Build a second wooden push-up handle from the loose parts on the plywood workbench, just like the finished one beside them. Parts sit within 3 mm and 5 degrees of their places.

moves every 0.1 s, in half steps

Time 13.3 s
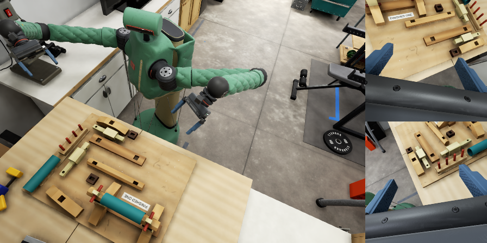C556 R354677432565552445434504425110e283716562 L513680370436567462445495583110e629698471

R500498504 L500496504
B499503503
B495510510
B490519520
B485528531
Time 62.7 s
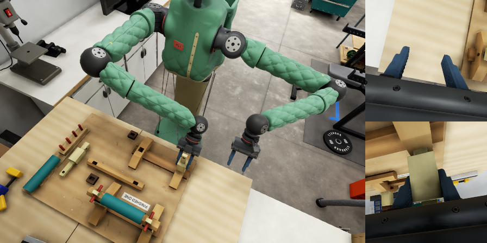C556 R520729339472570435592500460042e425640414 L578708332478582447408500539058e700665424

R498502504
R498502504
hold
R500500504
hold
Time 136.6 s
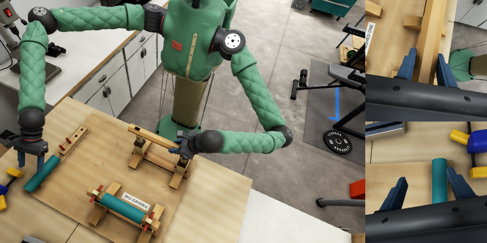C556 R359718325483576438404500526070e350644483 L506694347442577526541500591034e644706378

R457598492500530500500
R468584495500524500500
R480560498500516502500e520534456
R492528501500508502500e518518463
Re512514475
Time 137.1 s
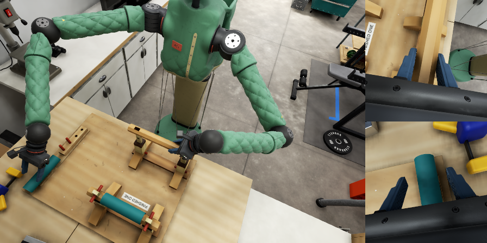C556 R353734323473576441409500541070e352652477 L506694347442577526541500591034e644706378

hold
hold
hold
hold
R502498502
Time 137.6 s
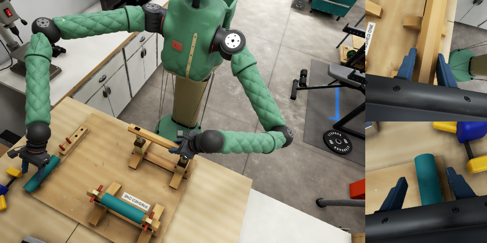C556 R353734323473576441409499541070e352652477 L506694347442577526541500591034e644706378

R504498502 L502494500
L504494502
hold
hold
L500496502
R500506500
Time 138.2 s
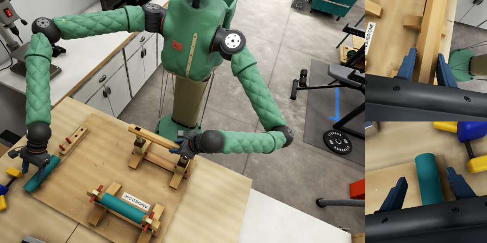C556 R354734323473576441409499541070e352652477 L507694347442577526541500591034e644706378

R498524498
R497538494500502498500
R495542491
R495536489
R493526489
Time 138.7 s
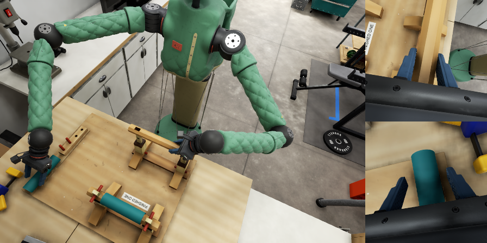C556 R353743321473577442409500542070e354658473 L507694347442577526541500591034e644706378

R497516494
R498504498
hold
hold
R502498504500500500460
